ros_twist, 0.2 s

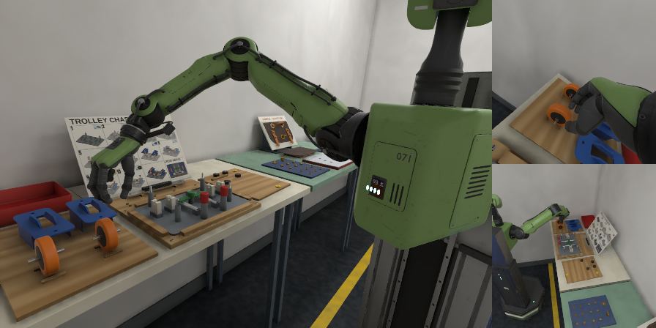R 559 -371 131, 3 6 -100, 88 48 5, 25, tips 15 27 124, 23 66 125, 6 67 126, -10 40 66. Base. Camera 559 285 383, -44 -86 -26, -89 45 6

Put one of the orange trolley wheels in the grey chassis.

twist: {linear: {x: 0.000, y: 0.000, z: 0.000}, angular: {x: 0.00, y: 0.00, z: 0.00}}
gripper: {position: 0.025}
thumb: {thumb_x: 0.000, thumb_y: 0.000, thumb_z: 0.000}
index: {index_x: 0.000, index_y: 0.000, index_z: 0.000}
middle: {middle_x: 0.000, middle_y: 0.000, middle_z: 0.000}
ring: {ring_x: 0.000, ring_y: 0.000, ring_z: 0.000}
cmd_vel: {linear: {x: 0.000, y: 0.000}, angular: {z: 0.31}}
